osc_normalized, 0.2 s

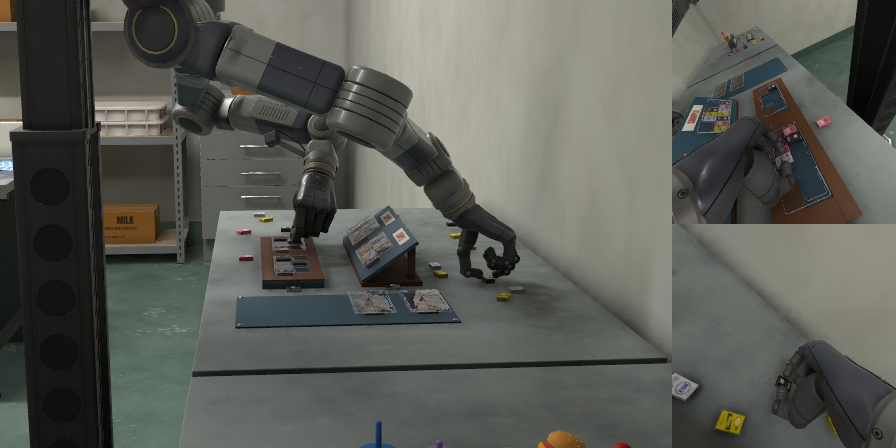R 574 -40 2, 1 0 -100, 100 8 0, 6, tips 17 32 107, 18 62 108, 6 44 75, -10 40 66, -21 39 60. L 264 194 20, -28 0 -96, -2 100 0, 4, tips 18 -33 107, 18 -59 108, 6 -45 64, -10 -42 58, -22 -41 52. Base. Camera 191 -1601 407, 8 98 -19, 100 -8 0

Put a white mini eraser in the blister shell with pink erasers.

[0.000, 0.000, 0.000, 0.000, 0.000, 0.000, 0.96, 0.000, 0.000, 0.000, 0.006, -0.017, 0.001, 0.000, 0.000, 0.000, 0.000, 0.000, 0.000, 0.000, 0.000, 0.000, 0.000, 0.000, 0.000, 0.000, 0.000, 0.000, 0.87, -0.002, 0.020, 0.002, -0.003, -0.018, 0.000, 0.000, 0.000, 0.000, 0.000, 0.012, 0.000, 0.000, 0.000, 0.000, 0.000, 0.000, 0.000]
